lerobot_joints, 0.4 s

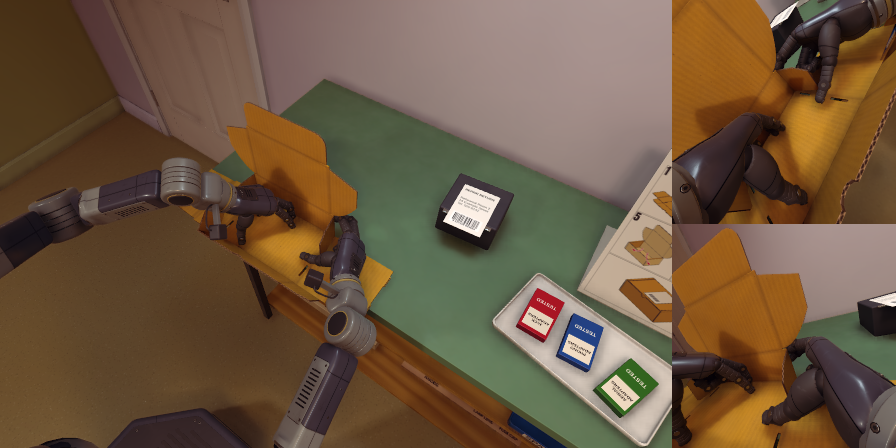R joints 44 34 -49 84 80 -42 7, 613 -107 859, 22 87 -44, 95 -8 30, 88, tips 15 -5 124, 25 99 125, 7 99 125, -10 40 66, -21 39 60. L joints 19 65 -65 86 43 -76 24, 571 11 836, 4 2 -100, -87 50 -3, 96, tips 16 9 123, 24 -102 125, 6 -103 126, -10 -40 66, -21 -39 60. Torso joints 441. Base. Camera 224 -458 1598, 47 37 -80, 59 -81 -3
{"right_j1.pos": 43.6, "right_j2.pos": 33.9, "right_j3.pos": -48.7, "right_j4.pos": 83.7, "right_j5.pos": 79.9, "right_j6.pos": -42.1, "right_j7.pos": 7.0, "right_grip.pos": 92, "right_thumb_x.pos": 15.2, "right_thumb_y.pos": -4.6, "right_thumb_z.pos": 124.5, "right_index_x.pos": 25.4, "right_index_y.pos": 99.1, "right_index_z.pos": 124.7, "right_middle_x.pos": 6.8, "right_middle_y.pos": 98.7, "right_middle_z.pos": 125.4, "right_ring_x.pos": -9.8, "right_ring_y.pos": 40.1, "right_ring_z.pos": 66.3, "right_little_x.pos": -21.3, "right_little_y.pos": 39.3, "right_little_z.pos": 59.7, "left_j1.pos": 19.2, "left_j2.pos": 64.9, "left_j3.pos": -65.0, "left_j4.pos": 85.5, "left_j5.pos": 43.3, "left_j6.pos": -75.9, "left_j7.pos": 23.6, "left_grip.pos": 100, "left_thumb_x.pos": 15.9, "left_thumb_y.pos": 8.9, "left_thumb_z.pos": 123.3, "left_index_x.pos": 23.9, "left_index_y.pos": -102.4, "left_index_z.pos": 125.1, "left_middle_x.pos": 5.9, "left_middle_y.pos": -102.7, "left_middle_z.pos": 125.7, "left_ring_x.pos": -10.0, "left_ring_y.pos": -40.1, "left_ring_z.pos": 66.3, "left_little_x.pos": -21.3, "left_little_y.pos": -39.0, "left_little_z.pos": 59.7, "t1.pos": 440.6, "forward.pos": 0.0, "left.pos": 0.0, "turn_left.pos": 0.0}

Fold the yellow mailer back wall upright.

{"right_j1.pos": 43.8, "right_j2.pos": 31.2, "right_j3.pos": -48.9, "right_j4.pos": 85.0, "right_j5.pos": 78.8, "right_j6.pos": -39.5, "right_j7.pos": 3.9, "right_grip.pos": 91, "right_thumb_x.pos": 15.3, "right_thumb_y.pos": -4.8, "right_thumb_z.pos": 124.8, "right_index_x.pos": 24.6, "right_index_y.pos": 94.4, "right_index_z.pos": 125.6, "right_middle_x.pos": 6.0, "right_middle_y.pos": 98.0, "right_middle_z.pos": 125.5, "right_ring_x.pos": -9.9, "right_ring_y.pos": 40.1, "right_ring_z.pos": 65.9, "right_little_x.pos": -20.6, "right_little_y.pos": 39.3, "right_little_z.pos": 59.3, "left_j1.pos": 19.1, "left_j2.pos": 64.1, "left_j3.pos": -65.6, "left_j4.pos": 84.2, "left_j5.pos": 43.9, "left_j6.pos": -75.7, "left_j7.pos": 23.0, "left_grip.pos": 85, "left_thumb_x.pos": 16.1, "left_thumb_y.pos": 4.1, "left_thumb_z.pos": 124.3, "left_index_x.pos": 24.0, "left_index_y.pos": -102.2, "left_index_z.pos": 125.1, "left_middle_x.pos": 6.6, "left_middle_y.pos": -99.7, "left_middle_z.pos": 127.4, "left_ring_x.pos": -9.4, "left_ring_y.pos": -39.7, "left_ring_z.pos": 66.4, "left_little_x.pos": -20.9, "left_little_y.pos": -39.0, "left_little_z.pos": 59.6, "t1.pos": 439.7, "forward.pos": -0.2, "left.pos": 0.0, "turn_left.pos": 0.0}
